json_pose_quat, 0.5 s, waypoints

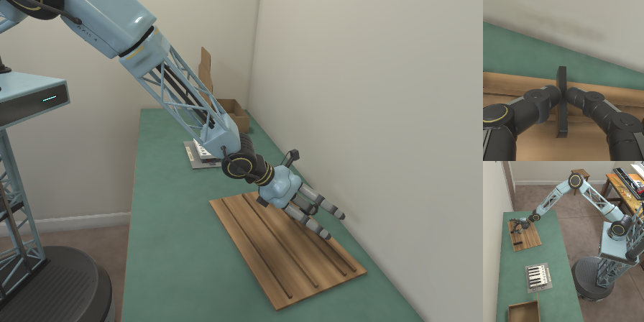R 981 93 79, 69 37 -63, 59 -79 17, 3, tips 0 -15 175, 30 110 168, 0 12 177, -30 111 168. Base. Camera 879 -593 555, -12 87 -47, 98 18 10
{"arm": {"position": [0.981, 0.093, 0.079], "rotation": [0.058, -0.844, -0.318, -0.428], "gripper": 0.003, "thumb": [0.000, -0.015, 0.175], "index": [0.030, 0.110, 0.168], "middle": [0.000, 0.012, 0.177], "ring": [-0.030, 0.111, 0.168]}, "base": [0.000, 0.000, 0.000]}

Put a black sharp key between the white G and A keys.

{"arm": {"position": [0.981, 0.093, 0.084], "gripper": 0.000, "thumb": [0.000, 0.003, 0.167], "index": [0.030, 0.094, 0.176], "middle": [0.000, -0.015, 0.163], "ring": [-0.030, 0.100, 0.175]}}
